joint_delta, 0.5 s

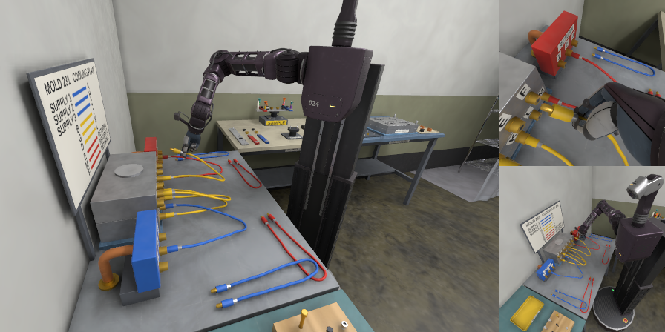R joints 72 93 -112 113 -130 63 0, 309 -476 166, 51 6 -86, -61 -68 -41, 0, tips 14 35 102, 22 40 105, 5 37 104, -9 36 47, -18 35 43. Torso joints 839. Base. Camera 909 234 572, -76 -49 -44, -57 82 7

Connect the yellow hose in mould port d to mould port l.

R513355399329578446292500t501517493i494490495m498492495r500500500l500500500 B500500500
